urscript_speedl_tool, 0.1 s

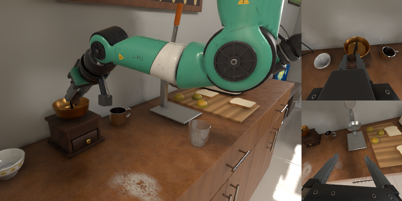R 292 171 642, -57 64 51, 78 23 58, 80. L -216 198 529, -56 64 52, 68 0 73, 24. Base. Camera 398, 0 37 93, 100 -1 0

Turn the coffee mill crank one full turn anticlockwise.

speedl(in_tool([0.000, 0.000, 0.000, 0.00, 0.00, 0.00]), a=5) # right
rq_move(0) # right
speedl(in_tool([0.018, 0.159, 0.024, 0.00, 0.00, 0.00]), a=5) # left
rq_move(184) # left
set_base([0.000, 0.000, 0.00])
